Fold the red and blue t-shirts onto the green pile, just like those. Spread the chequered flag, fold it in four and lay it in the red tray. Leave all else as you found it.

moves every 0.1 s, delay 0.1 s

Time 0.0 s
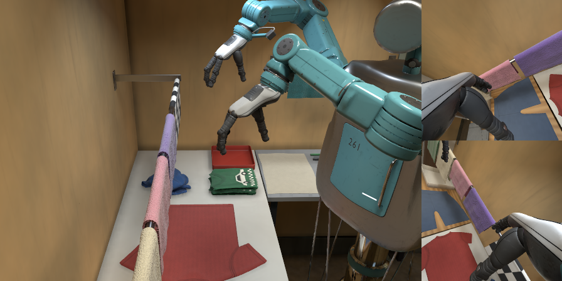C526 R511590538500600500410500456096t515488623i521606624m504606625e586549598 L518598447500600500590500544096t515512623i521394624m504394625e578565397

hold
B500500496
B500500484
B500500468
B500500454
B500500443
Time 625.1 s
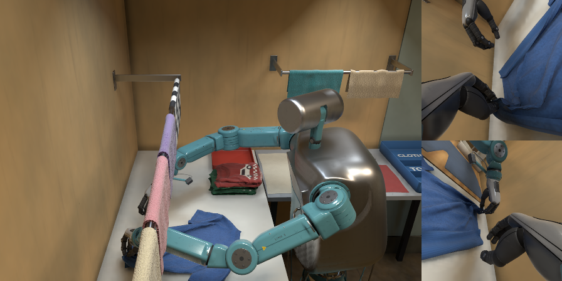C526 R440722547471595493449478417027t515526624i521568625m504568625e519679618 L428734503465594499547516413000t516456622i520445624m504447624e522699463

R503499504501498499500 L499508507497498500500
R502499503501498499500 L499507506498498500500
R501499503 L499505504
R501500502500499500500 L500504503499499500500
R501500501500499500500 L500503501
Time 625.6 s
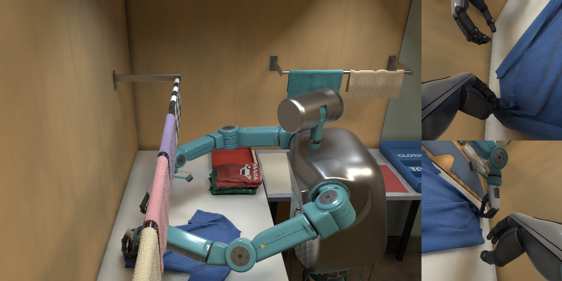C526 R441722549472596493452480415027t515526624i521568625m504568625e519679619 L427738506465594494550513414000t516456622i520445624m504447624e522700466

hold
hold
hold
R501500502 L500500501t501491497i500509497m501502499
R502500503 L499500503t501493498i500508498m501501500
R503500504 L499501504t500497499i500505498m500499500
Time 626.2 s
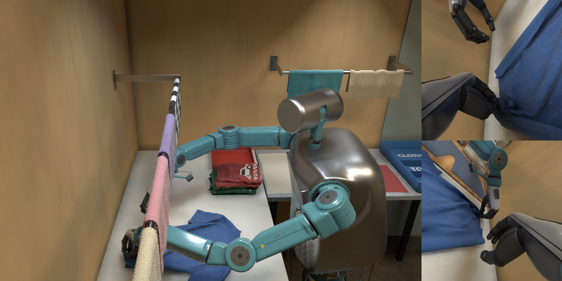C526 R442722549472596493452480414027t515526624i521568625m504568625e519679620 L427738506465594494550513415000t516456622i521445625m504447624e522700466

R503500504 L499501504t500504501i500499499m500497501
R503501504 L499501504t499510502i500494500m500493501
R503501503 L499501504i500496500m500495501
R504500503 L498500505t500510502i500494501m500494501
R505500504 L498499507t500505501
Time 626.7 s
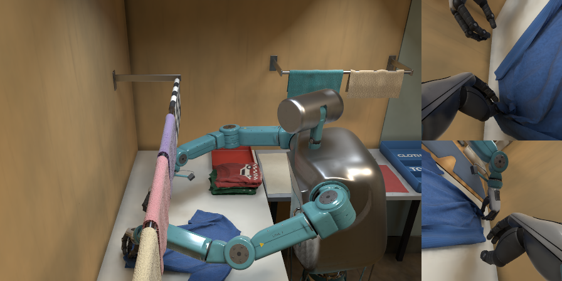C526 R443722551472596493452480414027t515526624i521568625m504568625e520679623 L427739508465594494550513415008t515464624i521441625m504441625e521700468

R507500505 L497498508t500506500i500495500m500495500
R510500506 L498496508t500502500i500498500m500498500
R511500507 L500489505t500505500i500495500m500496500
R512500508t500499500 L502482502t500502500i500498500m500498500
R512500508501499499500 L503480498500500499500t500504500i500496500m500496500
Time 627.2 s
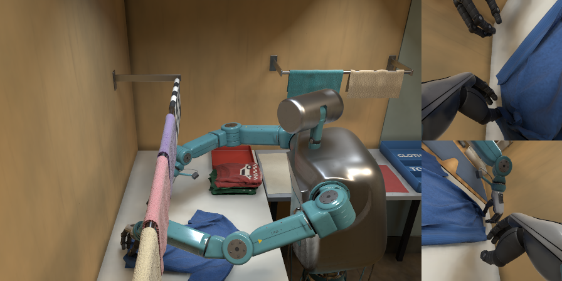C526 R448722554472596493452480414027t515526624i521568625m504568625e523679629 L426736512465594494550513414022t515472625i521434625m504435625e520698470

R511500508 L506482497501501498500
R511500508501498498500 L509484496501501497500t500502500
R511500508501498497500i500501500 L512487493501502497500
R511499508501497497500 L515488490501502497500
R512499508502497497500 L518490489501502497500
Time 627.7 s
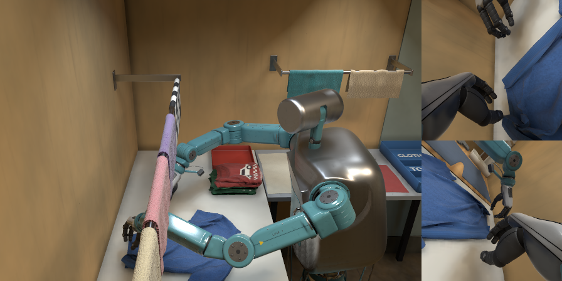C526 R453722558475597494454483413028t515525624i521568625m504568625e525679634 L430728510468595495549512414028t515475624i521432625m504431625e520697466

R511500508502497497500 L520491488502502497500e507506477
R511500508502498497500t500499500m500501500e503495508 L521492487502502497500t500501500i500499500m500499500
R511500507501498497500e504495508 L521494486501501496500
R511500507501497497500 L521495487501501496500
R511500508501497497500 L520496488501502497500
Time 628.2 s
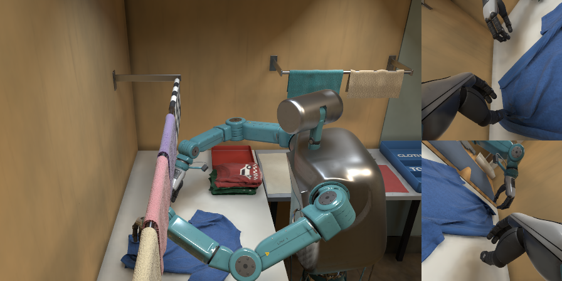C526 R460722562480598496457487411029t515525624i521569625m504569625e528677638 L440723503473596498547511413029t515475624i521431625m504431625e524701455

R511500508502498497500 L519498488501501496500
R511500507501499497500 L518499489501501496500
R511500507501499497500 L519499489500500496500
R511500507501499497500 L518499489500500496500
R511499507501499497500 L518499489500500496500
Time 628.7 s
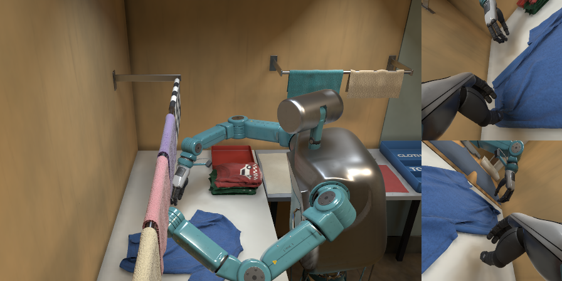C526 R466722566485599497460492409030t515524624i521569625m504569625e531677642 L452722496479598499547509412030t515475624i521431625m504430626e530703445

R511500506501499497500 L519500489500500497500
R511500506501499497500 L519500489500500497500
R511500506501499497500 L519500489500500496500
R510500507501499497500 L519499489500500496500
R510500507 L519499489500500496500
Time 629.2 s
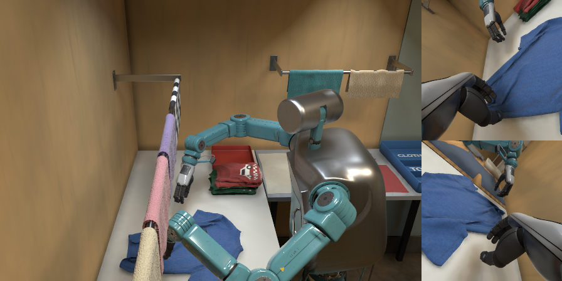C526 R472722569490599499461495408030t515524624i521569625m504569625e533676645 L461722491485599500547507412030t515475624i521431625m504430626e534705440

R511500506500499498500 L519499489500500497500
R511500506501499497500 L519500489500500497500
R510500506501499497500 L518500489500501496500
R508500505501499498500 L515500491
R507500504500499498500 L513500493500500497500
